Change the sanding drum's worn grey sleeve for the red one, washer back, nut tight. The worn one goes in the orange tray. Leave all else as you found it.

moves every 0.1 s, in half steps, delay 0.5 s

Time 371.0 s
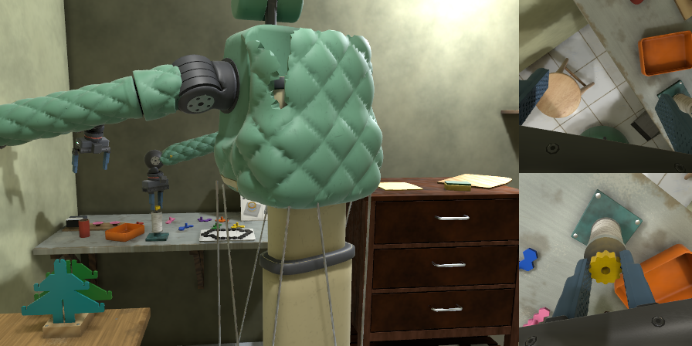C508 R386607688501600500437500423030e505518720 L333558645478595520566500575110e328511509

R581486568510500510500 L556538542500512500500
R580486567510500510500 L566550552500514500500
R578486566512500511500 L571554556502516501500
R581488565512500511500 L574556555502516501500
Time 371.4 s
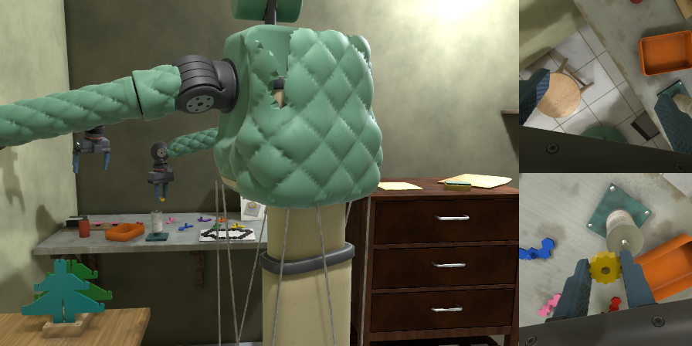C508 R394598695496600504437501423030e515511726 L335559646478595520567500574086e328512510

R582486564512500511500 L576554555500516500500
R578486563510500510500 L578556556500516500500
R568488556508500509500 L577554557502516501500e516550579
R555490544507500508500 L575554556502516501500e519546579
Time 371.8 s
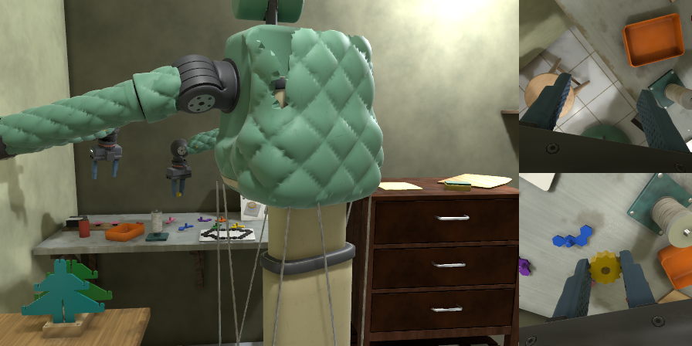C508 R408595707489599511437501423030e530508731 L346568655480596521573500569068e329518518

R539492532505500506500 L572554557500516500500e521548578
R524492518 L572554554500516500500e527548578
R512496507502500501500 L570554553500516500500e528548576
L567552550502514501500e531544573
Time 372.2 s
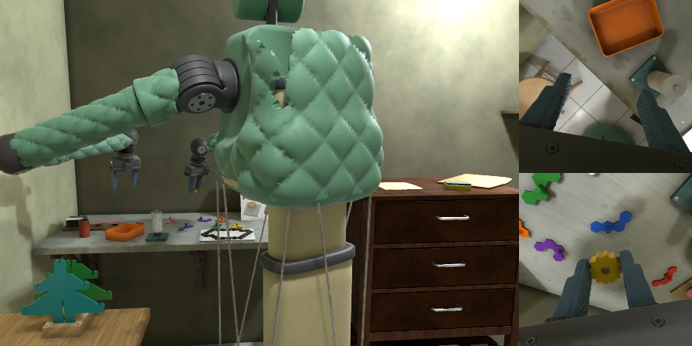C508 R424593721482597518437503423030e552505735 L361580667482595524580500560068e331529531

L552552541502510501500
L536548532500508500500
L518548519
L506546512
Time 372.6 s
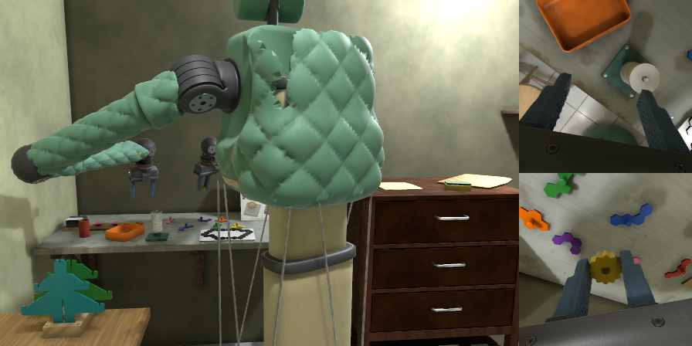C508 R431592727478595521437503423030e563504735 L376592679485595526587500550068e335538546

L501538508
L498526506
L499512502
L501502498
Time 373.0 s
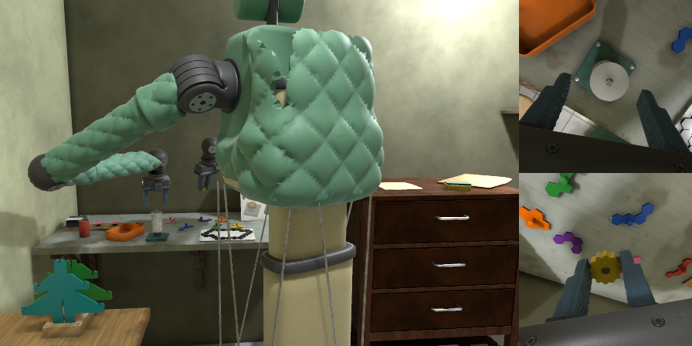C508 R432592727478595521436503423030e564504735 L386604687487596527590501543068e340546557

R503496500
L501498498502502501467
hold
L501498498500500500500
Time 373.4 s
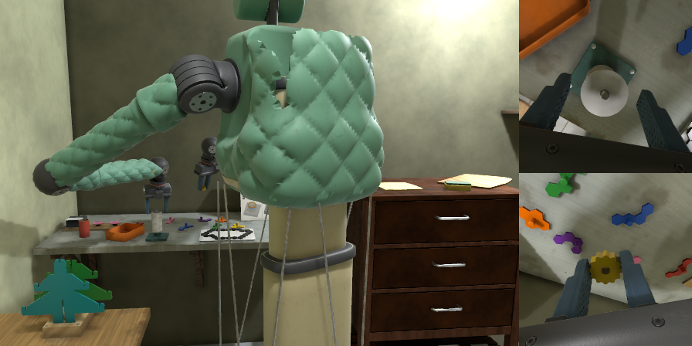C508 R432592727478595521436503423030e564504735 L386611689487596527590500543068e343550558

hold
hold
hold
hold
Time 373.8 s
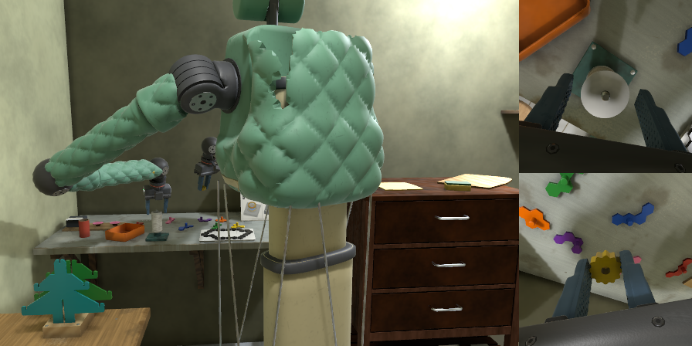C508 R432592727478595521436503423030e564504735 L386612689487595527591501542054e343550558

hold
R501498496
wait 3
L503476500
L502456501
L497446520
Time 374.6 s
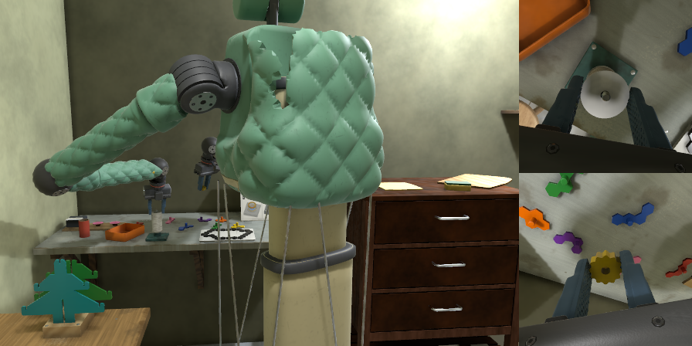C508 R432592727478595521436503423030e564504735 L386612689487595527590500543046e343550558

L494452545500502500500
L489472574500504500500
L485492596
L483502607500504500500e530500600
